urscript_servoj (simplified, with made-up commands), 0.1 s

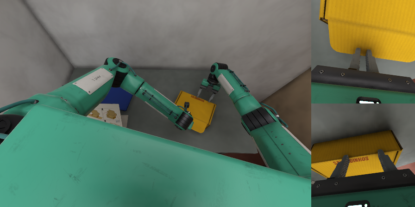R joints 51 12 -52 43 58 -99 34, 643 -172 91, -40 8 -91, -20 -98 0, 70. L joints 64 7 -117 98 35 -69 101, 436 -62 71, 35 -7 -93, -21 -98 0, 14. Torso joints 844. Base. Camera 116 18 818, 47 13 -87, 27 -96 0
right: servoj([0.8950, 0.2018, -0.9072, 0.7455, 1.0153, -1.7239, 0.5885])
right: rq_move(92)
left: servoj([1.1236, 0.1269, -2.0483, 1.7069, 0.6176, -1.1978, 1.7547])
left: rq_move(222)
set_torso([0.844])
set_base([0.000, 0.000, 0.0000])

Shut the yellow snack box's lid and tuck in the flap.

right: servoj([0.8858, 0.2016, -0.9070, 0.7406, 1.0138, -1.7033, 0.5799])
right: rq_move(93)
left: servoj([1.0921, 0.1179, -2.0651, 1.6560, 0.5990, -1.1619, 1.7506])
set_torso([0.842])
set_base([0.000, 0.000, 0.0003])
